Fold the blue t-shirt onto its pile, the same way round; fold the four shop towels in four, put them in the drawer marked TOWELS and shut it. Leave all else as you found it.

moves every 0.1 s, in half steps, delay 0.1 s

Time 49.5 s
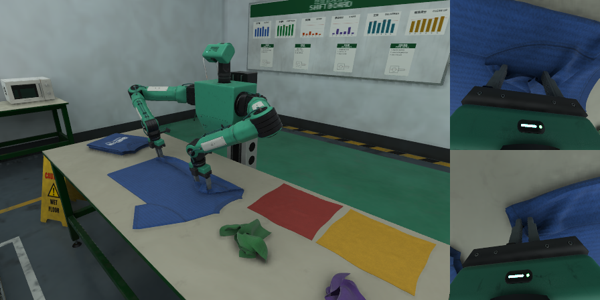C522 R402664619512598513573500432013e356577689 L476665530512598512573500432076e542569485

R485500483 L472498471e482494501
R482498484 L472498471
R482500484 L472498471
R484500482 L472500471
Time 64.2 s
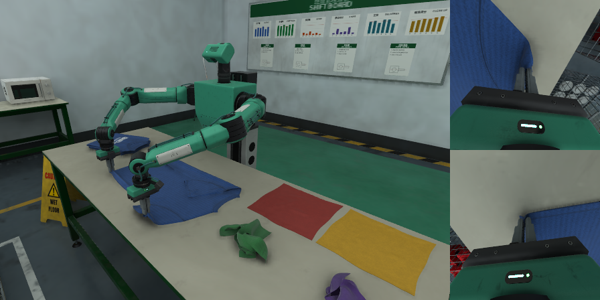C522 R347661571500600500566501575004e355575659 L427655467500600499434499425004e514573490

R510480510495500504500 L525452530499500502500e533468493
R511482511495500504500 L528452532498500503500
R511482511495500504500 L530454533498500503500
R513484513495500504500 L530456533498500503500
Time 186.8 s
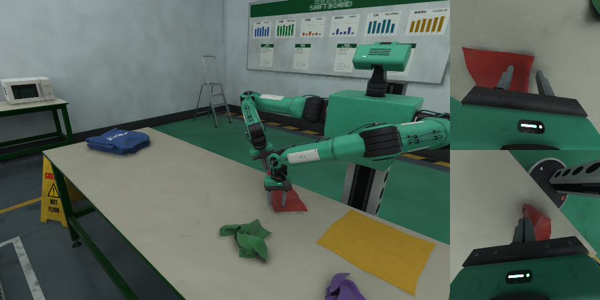C522 R557647543531595504594469512002e540577632 L559665488500600500400500501050e619569431

L503510500
L503508500
hold
hold
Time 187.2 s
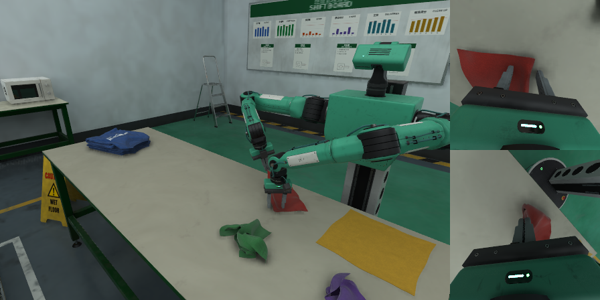C522 R557647543531595504594469512002e540577632 L559667488500600500400500501050e619570431

hold
L506500500500500500493
L508502500499500501487
L510502499
L510502499501500501492
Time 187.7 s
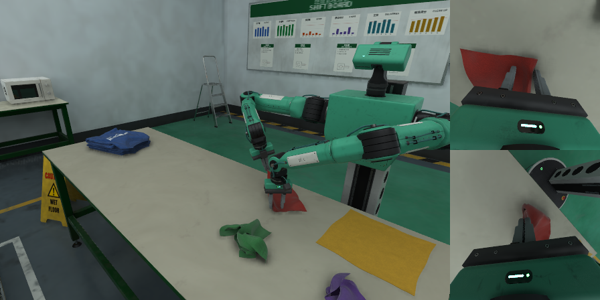C522 R557647543531595504594469512002e540577632 L560667488500600499400500501037e619570431

L510502499
L510502499500500500494
L510502499
L510502499500500500494
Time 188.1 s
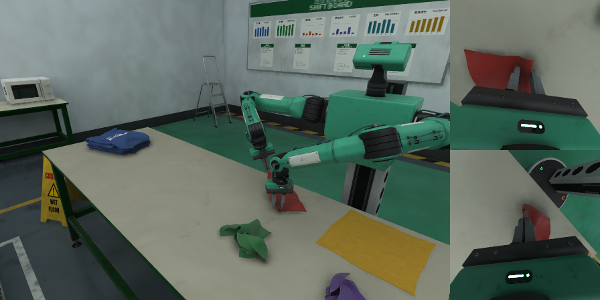C522 R557647543531595504594469512002e540577632 L561667488500600500400500502023e619569430

L511502500
L511502500500500500494
L510502499
L510502499500500500495
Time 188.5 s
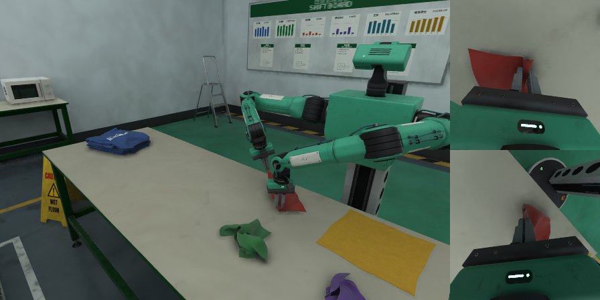C522 R557647543531595504594469512002e540577632 L563667488500600500400500502012e620569430

L511502497
L511502497
hold
L506502500
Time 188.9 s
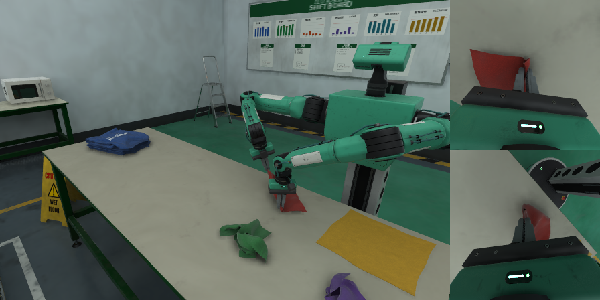C522 R557647543531595504594469512002e540577632 L564667488500600500400500502006e620569429

hold
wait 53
R504494502500500503500 L504490499500496497500
R506488503 L507474499500492492500
R506482506500498506500 L507456496502490487495e500482503
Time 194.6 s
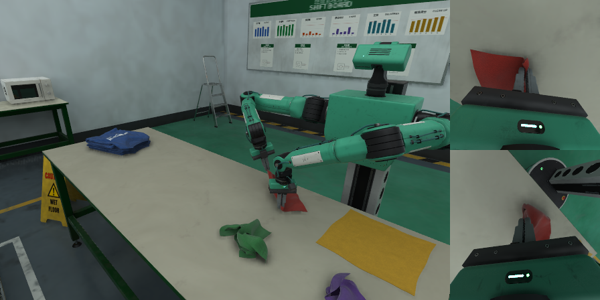C522 R557646543530595504595470512002e541577632 L565665487503600500400503499005e620568429

R506480506498496507500 L509446497502488484500
R507478504498496507500 L510442496502486482500
R507478502498496507500 L513446496500486480500
R506476500498496507500 L514448495502484482500
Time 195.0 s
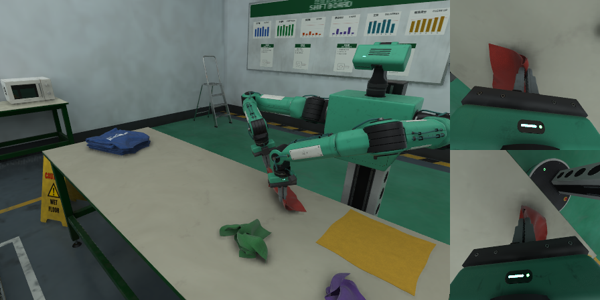C522 R558642544526597504596474514002e542578634 L566655487514599502401514490005e621564429

R504476499500494506500 L514450495500484486500e504480499
R506472494501490501500 L519450493500484492500e509470495
R507470493501486499500 L527450494502484496500
R507468490501484499500 L536450491500484497500
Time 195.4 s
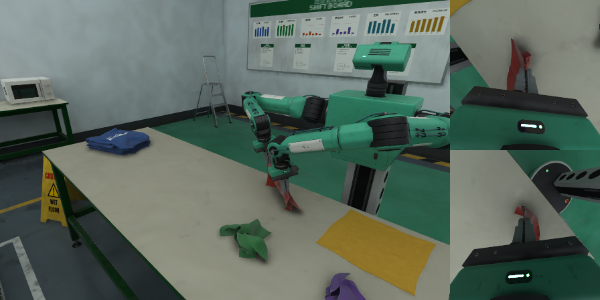C522 R558636543523597506595476522002e541577633 L570643485522597505405523478004e624558426

R507468487500482500500 L541452491500484497500
R509470486500482497500 L545456493500484497500
R509472486500484497500 L550460494502484496500
R510476485501484499500 L552468494500484497500e530470474
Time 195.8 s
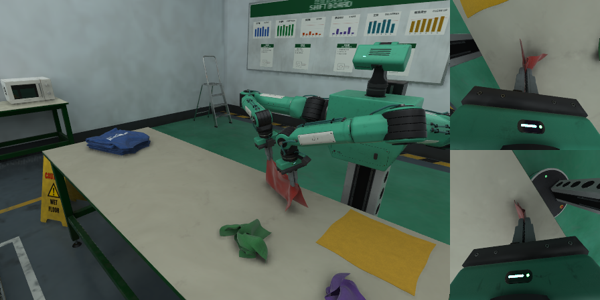C522 R560630540523597509591475533002e537574628 L579634484523597509409525467004e630551420

R509480483501484499500 L552474494500484497500e530470477
R510486482500480497500 L550482497501480499500
R512492483500478497500 L548490498503478497500
R512494483503476497500 L551494501502476496500
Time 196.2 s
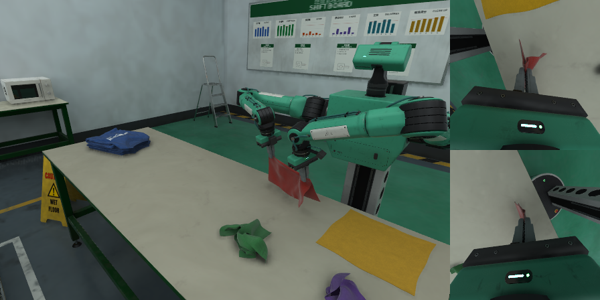C522 R562627537523596512585473546002e532570621 L589630483523597513415526454003e637546414

R512494480503476497500 L554496504502476496500
R513496479503476497500e474474453 L555496505502476496500
R515496478501476499500e476476454 L556496507502476496500
R513496479501478499500e480478453 L555496508503476497500
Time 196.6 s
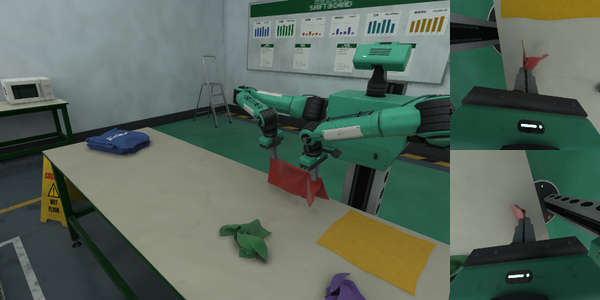C522 R564627532522596519575471560002e527565611 L600630485523596518425529440003e643543409

R515496481501480499500 L552496508503478497500e527486485
R512496483501484499500 L541496508501484499500
R509498489501488499500 L530498505500490497500
L517500503500494497500
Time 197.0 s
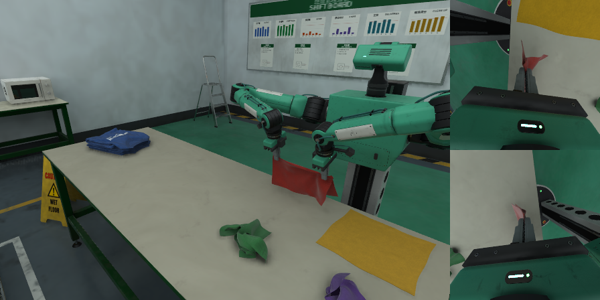C522 R566626529521595522567469567002e524562603 L608629486521595522433530432003e647540407

R501498499500498500500
hold
hold
hold
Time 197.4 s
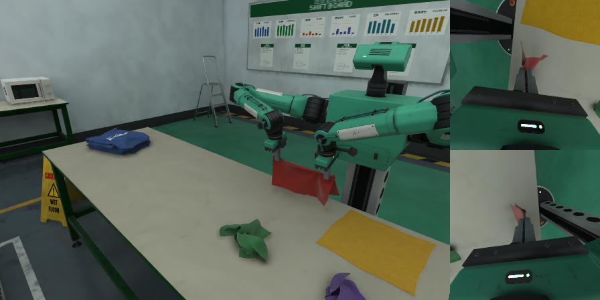C522 R566626528521595523566469569002e523562602 L609629487522595523435531431003e648540407

hold
hold
hold
hold
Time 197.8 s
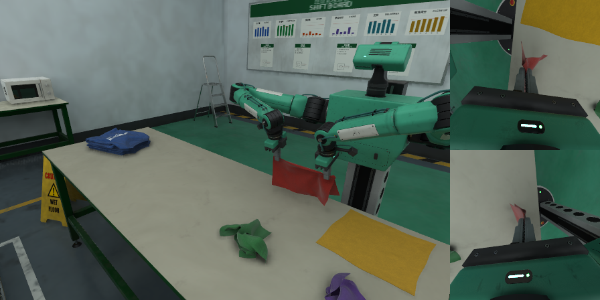C522 R566626528521595523566469569002e523562602 L609629487522595523435531431003e648540407

hold
hold
hold
B495500500
